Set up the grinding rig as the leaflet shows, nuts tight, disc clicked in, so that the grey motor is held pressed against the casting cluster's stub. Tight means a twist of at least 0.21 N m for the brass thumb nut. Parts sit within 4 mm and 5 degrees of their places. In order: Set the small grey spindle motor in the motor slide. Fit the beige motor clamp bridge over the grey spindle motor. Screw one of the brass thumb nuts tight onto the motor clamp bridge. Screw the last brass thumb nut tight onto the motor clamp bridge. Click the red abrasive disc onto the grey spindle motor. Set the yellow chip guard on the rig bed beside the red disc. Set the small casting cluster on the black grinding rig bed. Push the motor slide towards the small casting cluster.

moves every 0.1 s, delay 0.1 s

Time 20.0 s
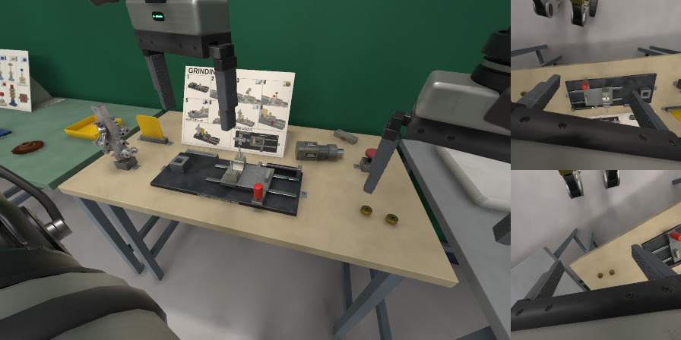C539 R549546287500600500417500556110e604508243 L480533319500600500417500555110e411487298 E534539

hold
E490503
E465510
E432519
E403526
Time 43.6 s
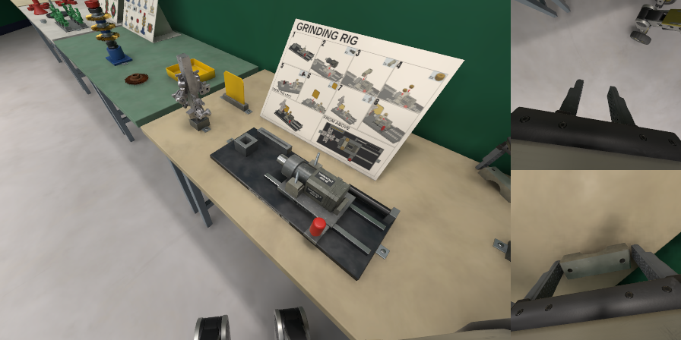C550 R660610328500600500487500599110e624532270 L392549299500600500527500404040e387484228 E495550

R500499500500500500460
R500500500500500500460
R500500500500500500490
R500498500500500500490
R500490500500500500490
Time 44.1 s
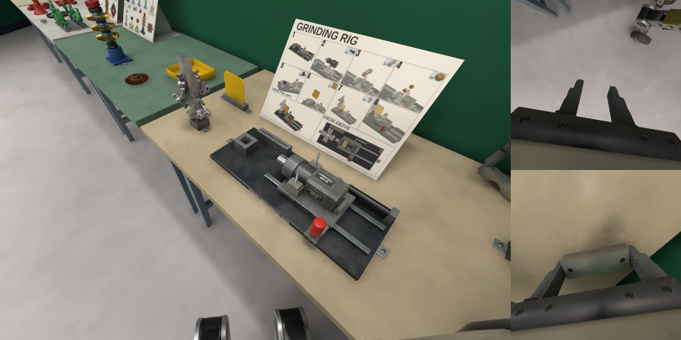C550 R660610328500600500487500599096e624532270 L392549299500600500527500404040e387484228 E495550

R500480500
R500476500
R500479500
R500488500
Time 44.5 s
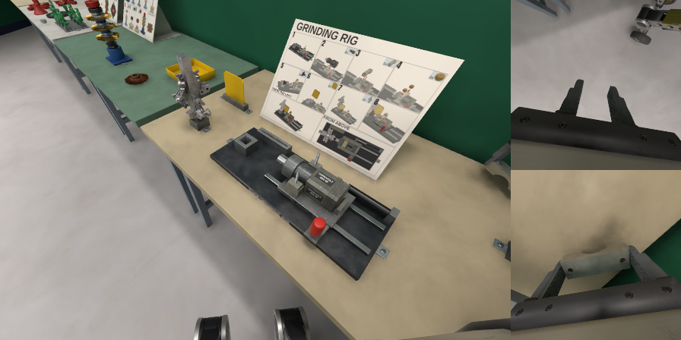C550 R660603328501600500487500599096e625530267 L392549299500600500527500404040e387484228 E495550

R500496500
R500499500
hold
R498499499500501500500
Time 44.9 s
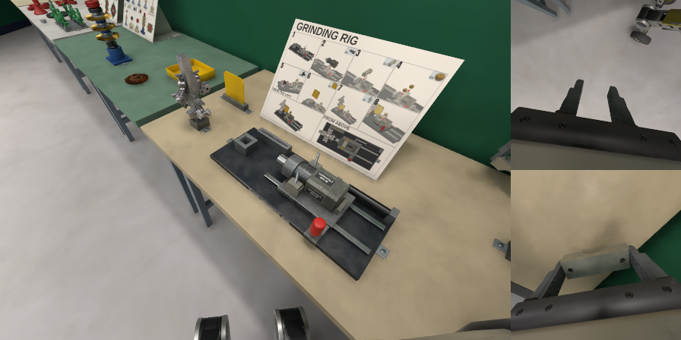C550 R659600328500600500487500599096e625529267 L392549299500600500527500404040e387484228 E495550

R490497496500503500500
R478495492500506500500
R463491488500509501500
R450488485500512501500
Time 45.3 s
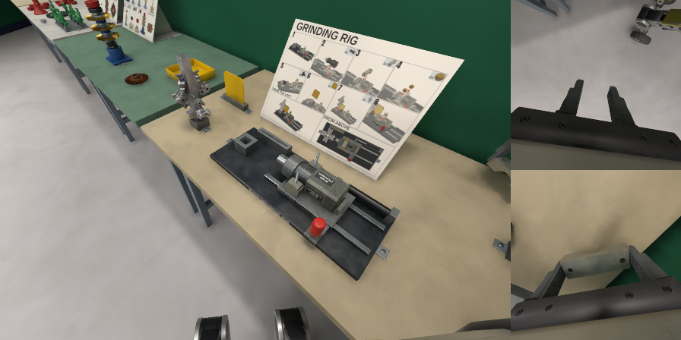C550 R653599326501600500494500600096e627529261 L392549299500600500527500404040e387484228 E495550

R443486486500513500500
R440485489500514501500
R439485492499514501500
R438485495499513501500
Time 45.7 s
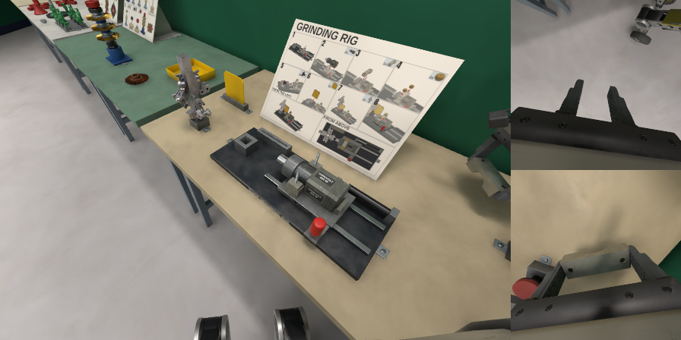C550 R628593320501600500514500599096e630531249 L392549299500600500527500404040e387484228 E495550

R438485497500512501500
R438484497500512501500
R437484498499512501500
R437485498499512501500e493487528 Le500500501
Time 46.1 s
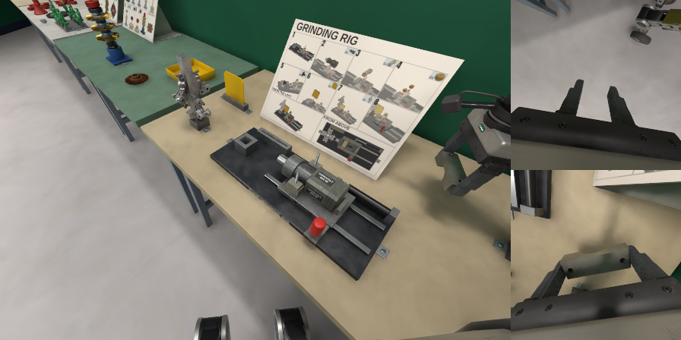C550 R601586319501600500533499595096e630530251 L392549299500600500527500404040e387484228 E495550

R437486498499512501500
R438485498500512500500
R438487499500512500500
R437489502500512501500
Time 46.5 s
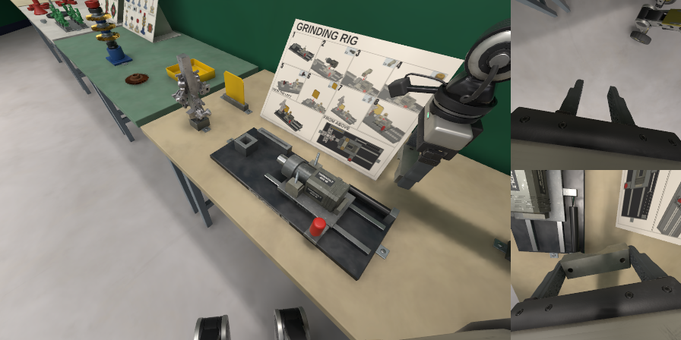C550 R574580317501600500549499587096e626523265 L392549299500600500527500404040e387484228 E495550

R436493504499511501500e470480547
R437496507499510501500e463480547
R440499509500510501500e458484544
R444502510500509501500e458488538
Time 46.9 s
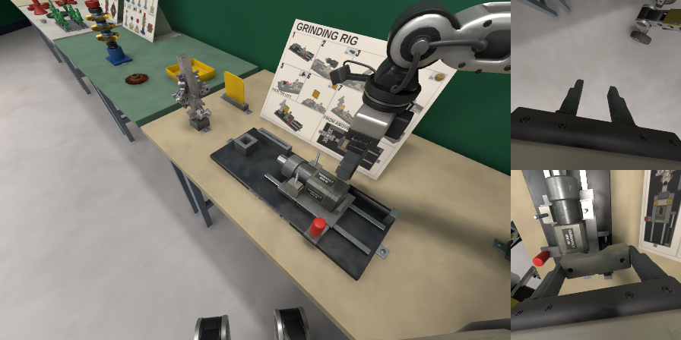C550 R547577320501600499563500578096e613515285 L392549299500600500527500404040e387484228 E495550

R457503509500507501500e465494528
R471502507500504500500
R486501504500502500500
hold
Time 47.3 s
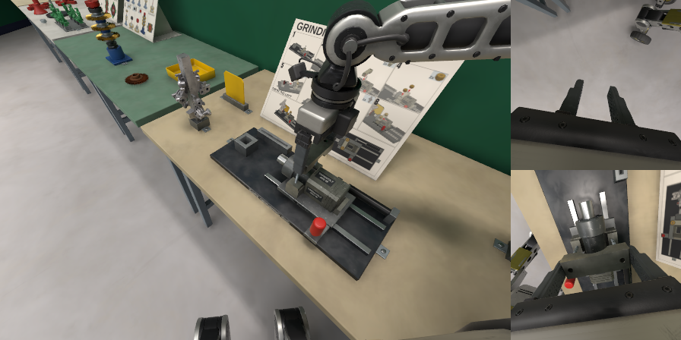C550 R530578323501600499569500572096e597512297 L392549299500600500527500404040e387484228 E495550

hold
R500499500
R499500500
R500505500501500500500
R500510501
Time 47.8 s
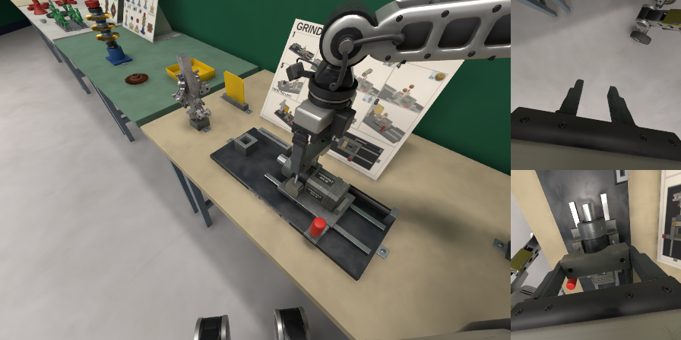C550 R530578323501600499570500572096e596512298 L392549299500600500527500404040e387484228 E495550

R500513501
R500514500
R500517500
R500519500
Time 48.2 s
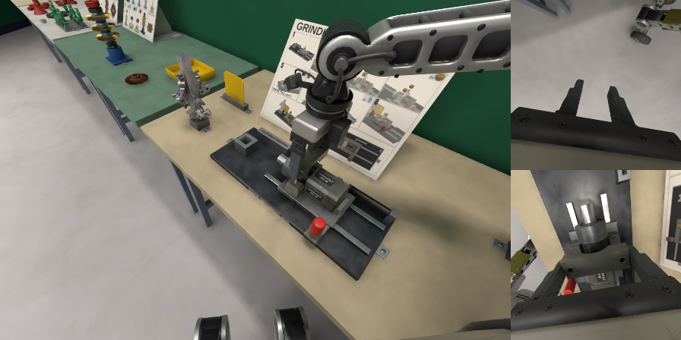C550 R530583323501600500570500572096e596514299 L392549299500600500527500404040e387484228 E495550

R500516500
R500511500
R500505500
R500501500
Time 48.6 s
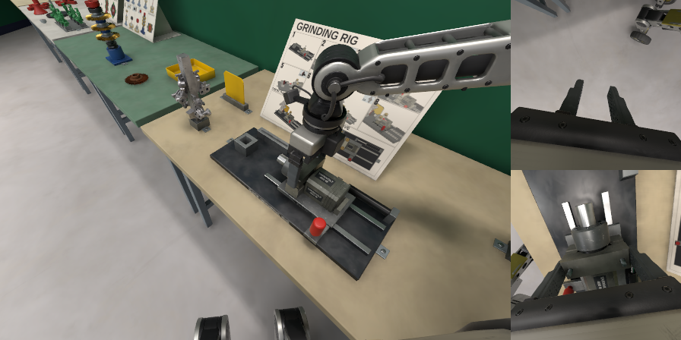C550 R530590323501600500570500572096e596518300 L392549299500600500527500404040e387484228 E495550

hold
hold
R500501500500500500514 L500490500
R500499500 L500480500
R501489500 L500476500
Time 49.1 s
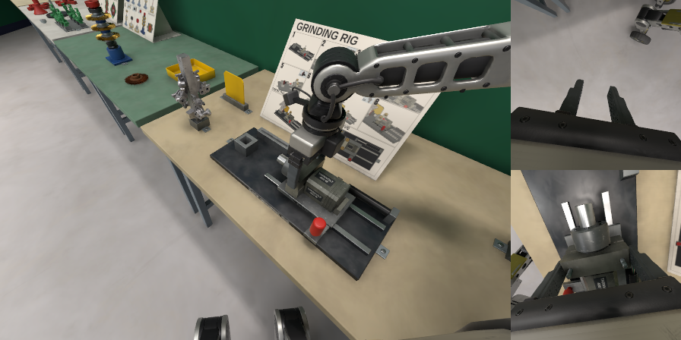C550 R530591323501600500570500572107e596518300 L392547299500600500527500404040e387483228 E495550

R500478499 L500479500
R500473495 L500488500
R501472490
R502472478e508484490 L500500500
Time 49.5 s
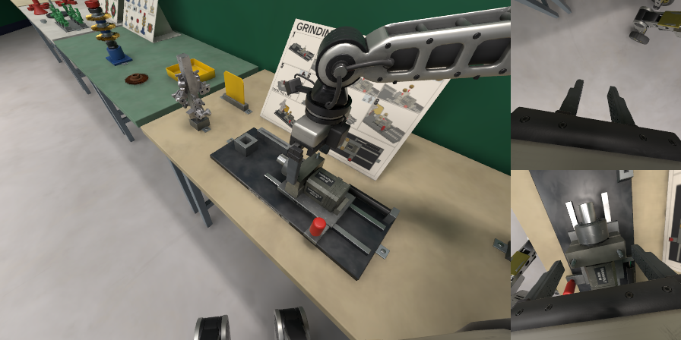C550 R530583322500600500570500572110e597515299 L392539299500600500527500404040e389481227 E495550

R503474468e512484487
R503480470
R502487478
R501493489
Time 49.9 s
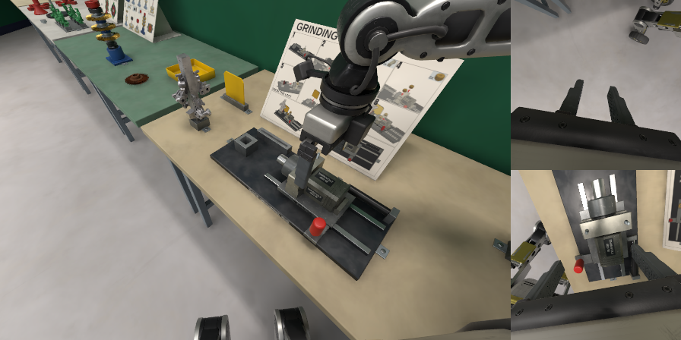C550 R531572311500600501570499572110e601509294 L392539299500600500527500404040e389481228 E495550

hold
R500500500
hold
B499500501
B493500509
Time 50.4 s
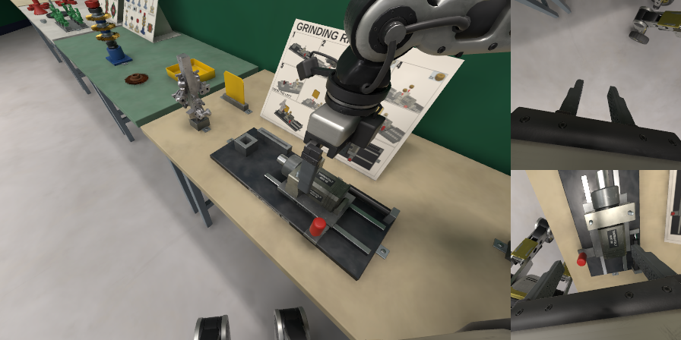C550 R531570308501600500570500572110e601508293 L392539299500600500527500404040e389481227 E495550

B482500524
B469499541
R499499498 L499499497 B459498555
B452497563
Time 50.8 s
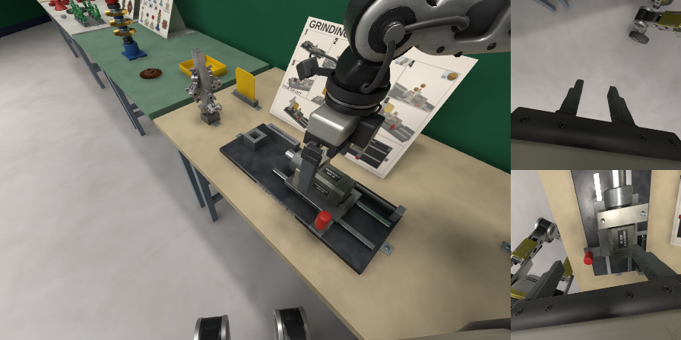C550 R531570308501600500570500572110e600508292 L392539299500600500527500404040e389481223 E495550

B450497565
R500500500 L500500499 B453497562
B459498555
B469499543
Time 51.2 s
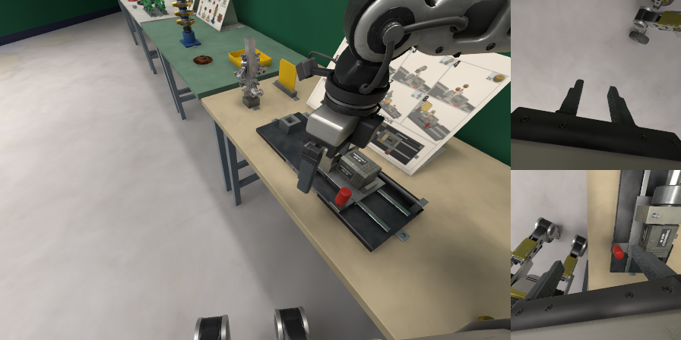C550 R531570308501600500570500572110e600508293 L391539299500600500527500404040e389481222 E495550

B481499527
L501500502 B494499511
R502501501 L502500503 B507500504
B519500508
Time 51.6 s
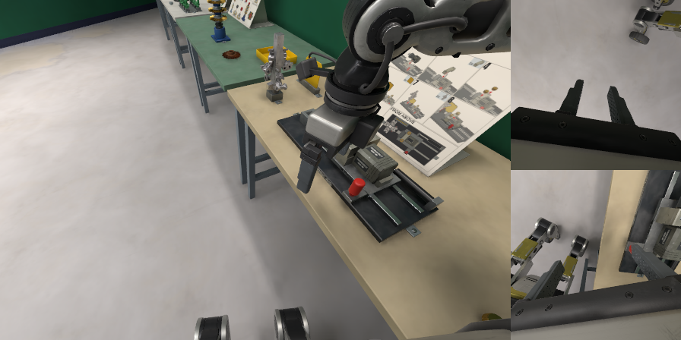C549 R531570308501600500570499572110e601508294 L391539299500600500527500404040e389481228 E495550

L499501502 B530501515
B541501521
R499500501 B550501525
B556501528
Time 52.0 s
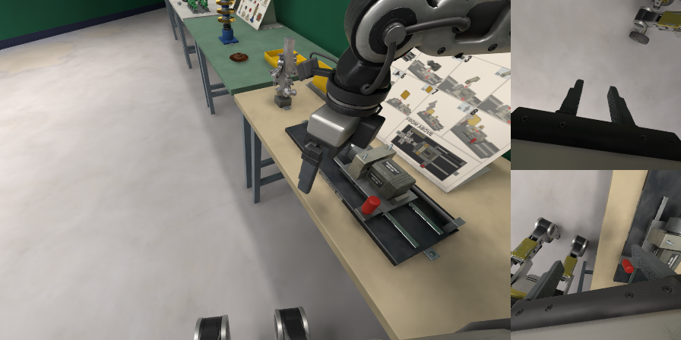C549 R531570308501600500570499572110e601508294 L392539299500600500527500404040e389481228 E495550

B561502531
B563502532
L499501500 B563502532
B561502531
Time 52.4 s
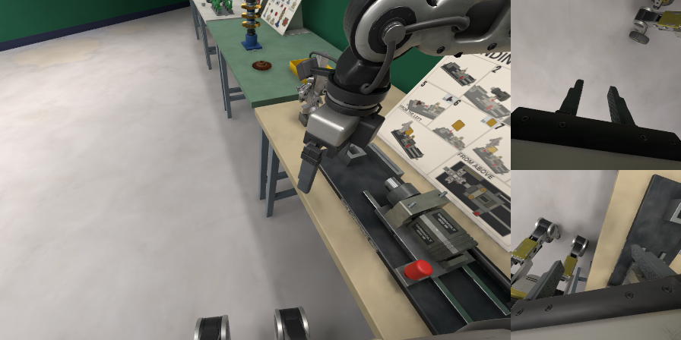C550 R531570308501600500570500572110e601508293 L392539299500600500527500404040e389481227 E495550

R500500500 B556502529
B549501525
B541501521
B531501516
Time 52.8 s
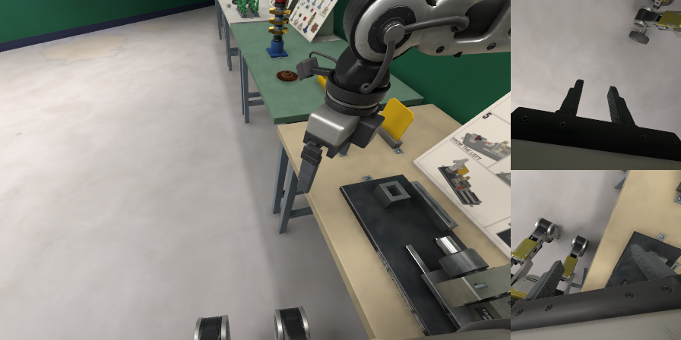C550 R531570308501600500570500572110e601508293 L391539299500600500527500404040e389481227 E495550

L500499500 B519500510
hold
B501500496
B500500489
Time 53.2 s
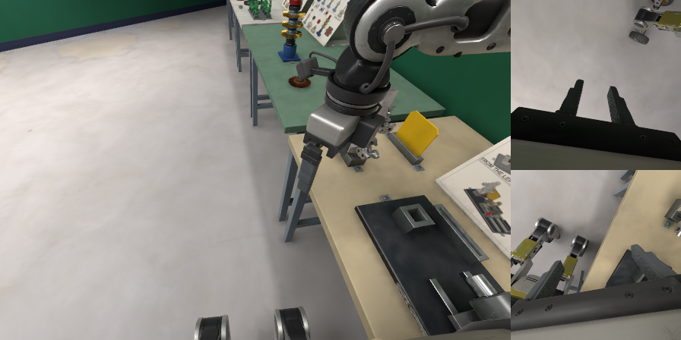C550 R531570308501600500570500572110e601508293 L391539300500600500527500404040e389481227 E495550

B502500482
B503500475
R501500500 L501500500 B505500467
L501500501 B505500460
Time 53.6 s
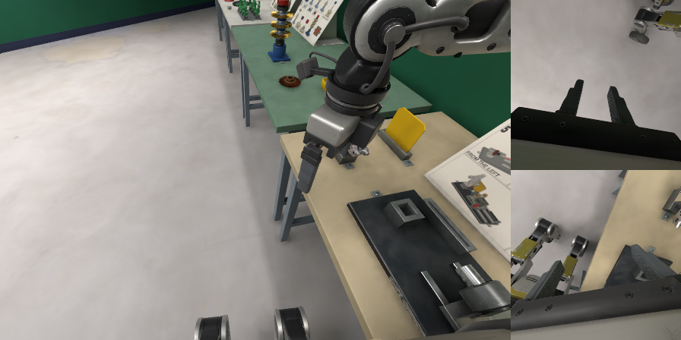C550 R531570308501600500570500572110e602508292 L391539300500600500527500404040e389481229 E495550

R501500500500501500500 B506500454
B506500448
B507499442
B508499437
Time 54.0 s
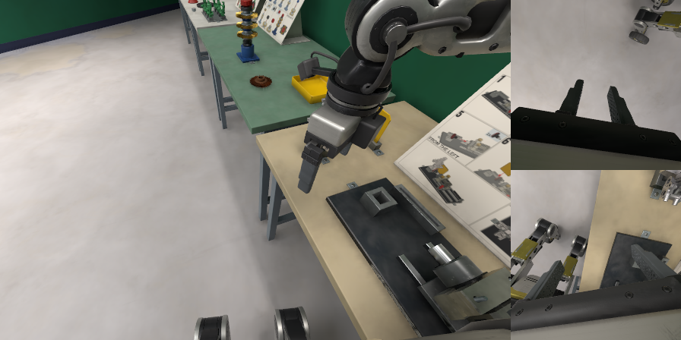C550 R532570308501600500570500571110e603508291 L392539300500600500527500404040e389481231 E495550

L501500500 B508500432
B508500428
L500500500 B509499425
B509499422
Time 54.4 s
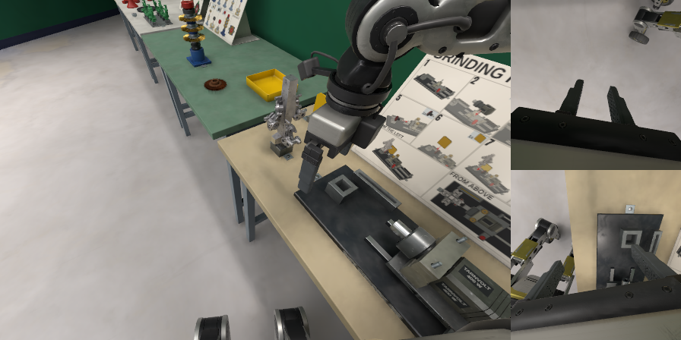C550 R532570308501600500570500571110e602508293 L392539300500600500527500404040e389481228 E495550

B509499420
B510499419
B510499418
B509500417
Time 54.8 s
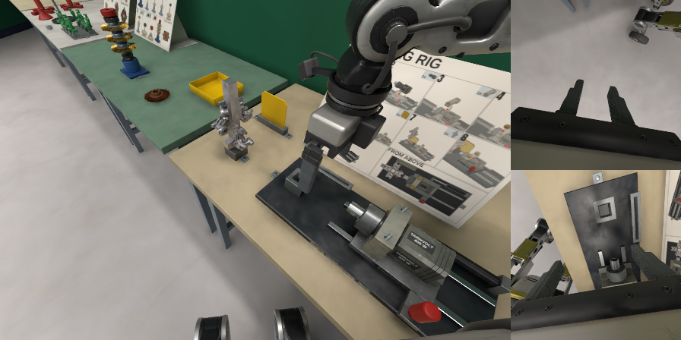C550 R532570308500600500570500571110e604508290 L392539300500600500527500404040e390481232 E495550

B509500418
R501500499 B509499419
B510499421
B509499424
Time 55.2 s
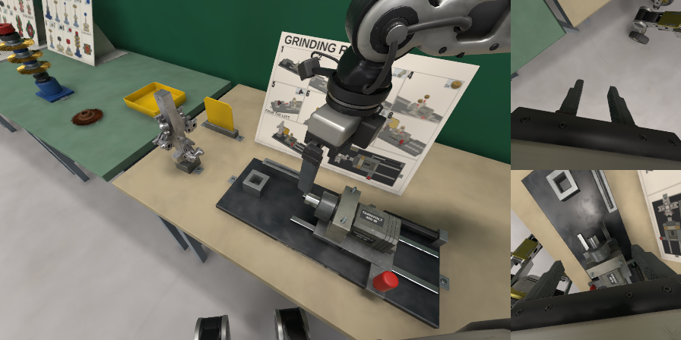C550 R532570308500600500570500571110e604508290 L392539300500600500527500404040e390481232 E495550

R499500500 B508500428
B508500431
B508500436
B507499441
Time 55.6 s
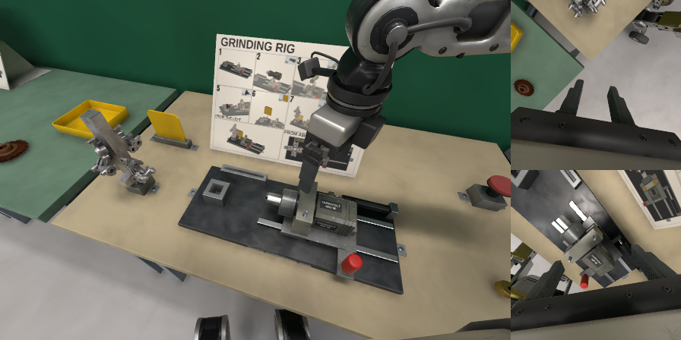C550 R532570308500600500570500571110e602508293 L392539300500600500527500404040e389481228 E495550

B506499446
B505500452
B505500459
L499500499 B504500466
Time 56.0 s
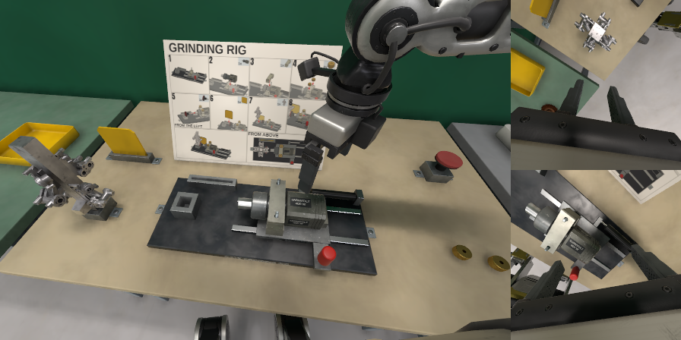C550 R532570308500600500570500571110e602508293 L392539300500600500527500404040e389481228 E495550

B503500472
B502500479
R499500500 B502500487
L499501499
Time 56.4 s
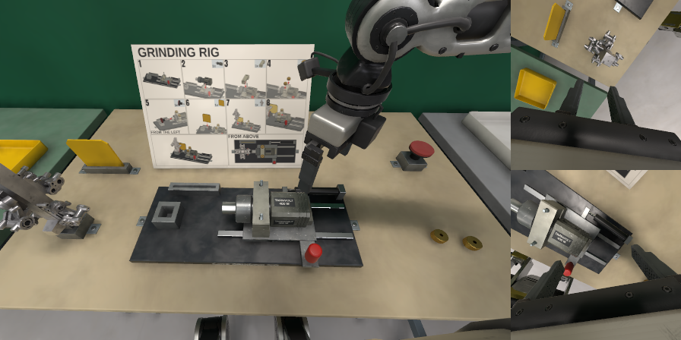C550 R532570308500600500570500571110e602508292 L392539300500600500527500404040e389481228 E495550

hold
hold
hold
hold
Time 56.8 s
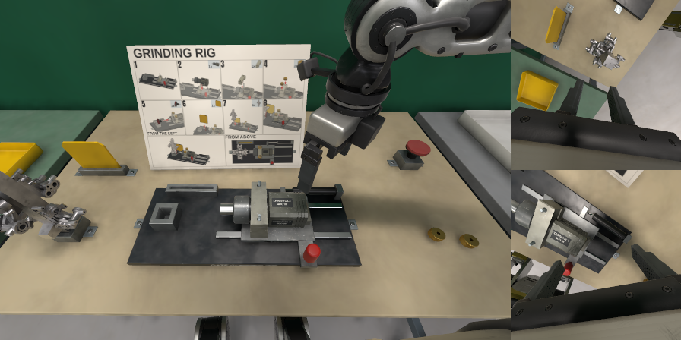C550 R531570308501600500570500571110e602508293 L392539299500600500527500404040e389481227 E495550

R510503498500496500460
R521508495500490500460
R535513492500484500463
R547517490500479500500
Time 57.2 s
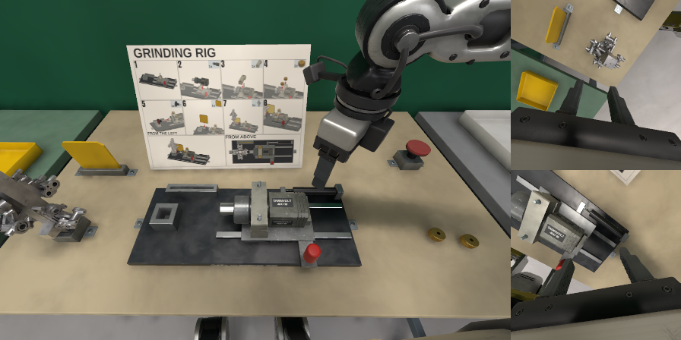C550 R536572307500600500565500576070e606510290 L392539299500600500527500404040e389481227 E495550

R554519489500476500500
R557520488500474500500
R557521488500474499500
R557521488500474499500
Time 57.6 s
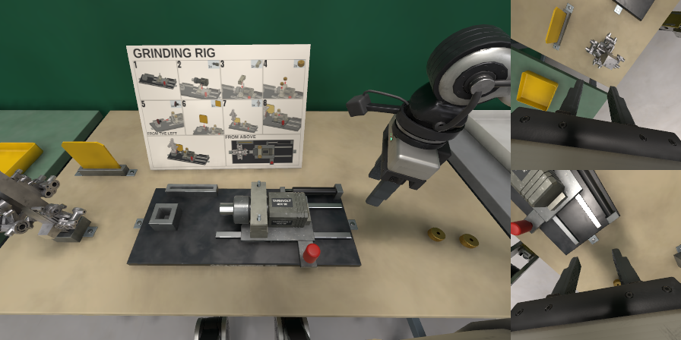C550 R558580302500600500535500594052e623522270 L392539299500600500527500404040e389481227 E495550

R558521488500473499500
R559520488500473499500
R558520488500474499500e502521442
R557520488500474499500e497519450
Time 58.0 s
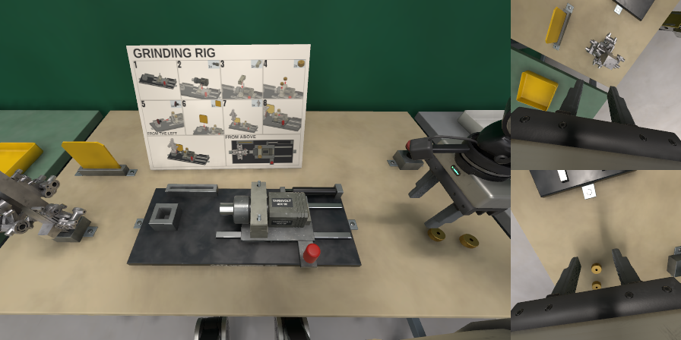C550 R584589297500600500496500600052e631532242 L392539299500600500527500404040e389481227 E495550

R554519489500475500500e495512458
R550518490500477499500e494508469
R538513493500483499500
R524508496500489499500
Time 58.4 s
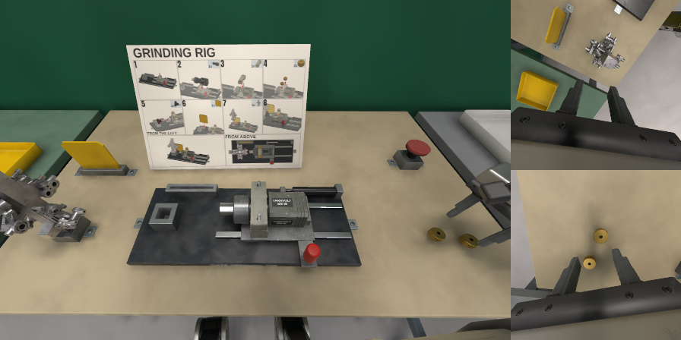C550 R607598292500600500460500592052e629538223 L392539299500600500527500404040e389481227 E495550

R512504498500494499500
hold
hold
hold
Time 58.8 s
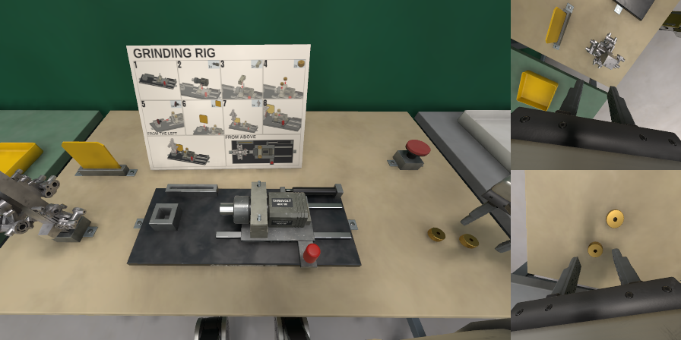C550 R614600291500600500450500587052e628539220 L392539299500600500527500404040e389481227 E495550

hold
R500507500
R499514499
R499517499
R500516500
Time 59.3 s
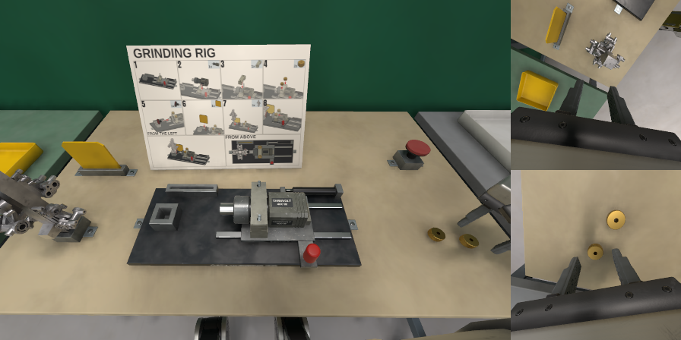C550 R614603291500600500450500587052e628538220 L392539299500600500527500404040e389481227 E495550

R500514500
R500512500
R500507500
hold
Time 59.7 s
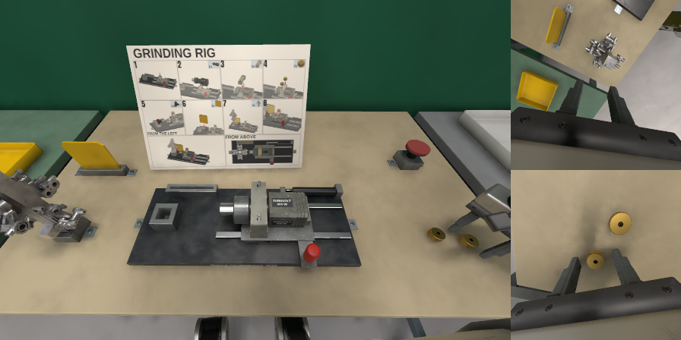C550 R614609290500600500450500587052e629538222 L392539299500600500527500404040e389481227 E495550

hold
R500500500500500501460
R500500500500500501460
R500500500500500500460
